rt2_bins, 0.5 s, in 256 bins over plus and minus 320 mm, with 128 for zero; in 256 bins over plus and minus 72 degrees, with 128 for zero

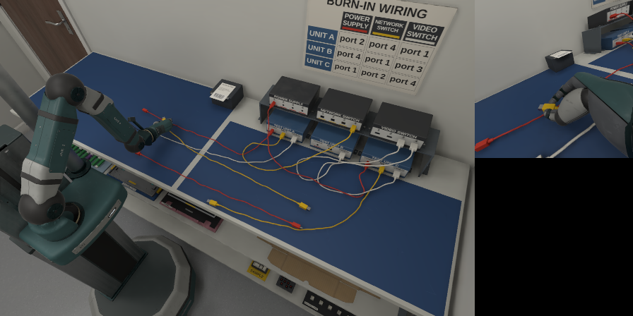R -18 576 901, -61 60 -51, 70 71 0, 3, tips 15 34 123, 16 60 124, 7 44 66. Base. Camera 830 -48 1819, -37 50 -78, 86 49 -10

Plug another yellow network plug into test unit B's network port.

0 163 155 154 128 129 113 255 128 128 128 128 128 128 128 128 127 128 128 128
